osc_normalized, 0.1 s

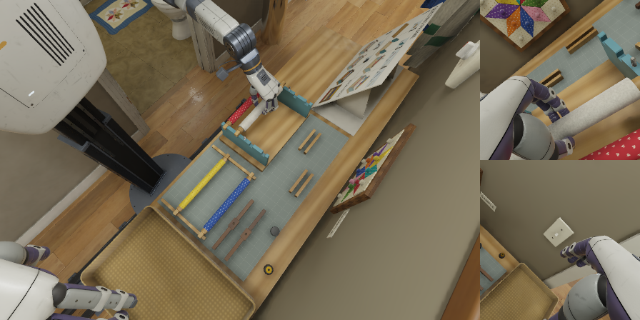R 445 -230 520, 0 0 -100, 100 0 0, 96, tips 15 -12 123, 21 106 124, 4 106 125, -13 107 122, -28 104 102. L 443 314 121, 0 -2 -100, -98 22 0, 24, tips 15 -27 124, 24 -65 126, 6 -66 125, -10 -43 56, -22 -41 51. Base. Camera 593 -128 802, -18 32 -93, 90 44 -2

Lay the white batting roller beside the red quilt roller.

[0.000, 0.000, 0.000, 0.000, 0.000, 0.000, -1.00, 0.000, 0.000, 0.000, 0.000, 0.000, 0.000, 0.000, 0.000, 0.000, 0.000, 0.000, 0.000, 0.000, 0.000, 0.000, 0.000, 0.000, -0.006, 0.000, 0.000, 0.000, 0.81, 0.000, 0.000, 0.000, 0.000, 0.000, 0.000, 0.000, 0.000, 0.000, 0.000, 0.000, 0.000, 0.000, 0.000, 0.000, 0.000, 0.000, 0.000]
